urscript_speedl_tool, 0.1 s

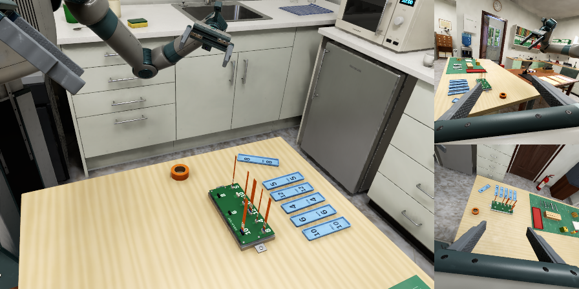R -210 217 473, 68 73 7, 35 -24 -90, 104. L -19 341 962, -13 7 -99, -95 -31 10, 128. Camera 577, 3 57 82, 100 -6 0

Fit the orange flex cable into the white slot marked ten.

speedl(in_tool([-0.020, 0.037, 0.223, 0.06, 0.09, 0.08]), a=5) # right
rq_move(80) # right
speedl(in_tool([0.000, 0.000, 0.000, 0.00, 0.00, 0.00]), a=5) # left
rq_move(0) # left
